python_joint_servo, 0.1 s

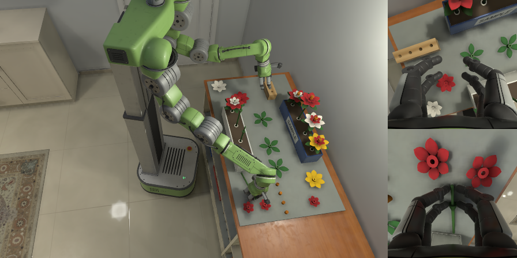R joints 23 19 46 13 28 -92 154, 555 -397 24, 1 0 -100, -86 -51 -1, 9, tips 18 -11 147, 18 13 147, -18 16 147, -18 -15 147. L joints -2 -23 86 48 36 -110 125, 566 183 215, 34 -1 -94, -4 -100 0, 40, tips 18 28 147, 18 -28 147, -18 -28 147, -18 28 147. Torso joints 830. Base. Camera 301 -872 1314, -7 53 -85, 99 16 2
right.servo_j([0.400, 0.328, 0.797, 0.230, 0.484, -1.611, 2.688])
right.gripper.move(0.009)
right.move_thumb(0.018, -0.011, 0.147)
right.move_index(0.018, 0.013, 0.147)
right.move_middle(-0.018, 0.016, 0.147)
right.move_ring(-0.018, -0.015, 0.147)
left.servo_j([-0.029, -0.406, 1.503, 0.838, 0.623, -1.927, 2.185])
left.gripper.move(0.040)
left.move_thumb(0.018, 0.028, 0.147)
left.move_index(0.018, -0.028, 0.147)
left.move_middle(-0.018, -0.028, 0.147)
left.move_ring(-0.018, 0.028, 0.147)
torso.move(0.830)
base.move(0.000, 0.000, 0.000)

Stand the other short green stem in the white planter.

right.servo_j([0.400, 0.331, 0.793, 0.230, 0.484, -1.609, 2.686])
right.gripper.move(0.000)
right.move_thumb(0.018, -0.006, 0.147)
right.move_index(0.018, 0.007, 0.147)
right.move_middle(-0.018, 0.017, 0.147)
right.move_ring(-0.018, -0.016, 0.147)
left.servo_j([-0.029, -0.405, 1.503, 0.837, 0.623, -1.927, 2.185])
left.gripper.move(0.039)
left.move_ring(-0.018, 0.028, 0.146)
